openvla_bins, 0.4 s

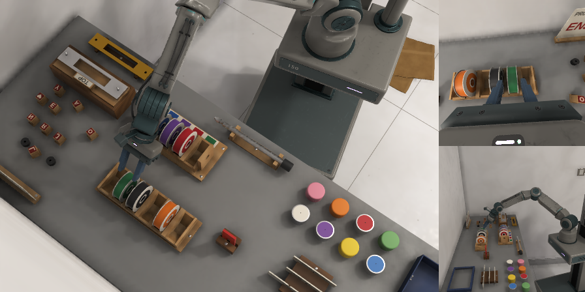R -237 66 1389, -36 75 55, -81 -54 22, 38. Camera 1437, 1 -38 -93

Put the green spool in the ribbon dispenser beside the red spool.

119 144 140 128 128 128 87
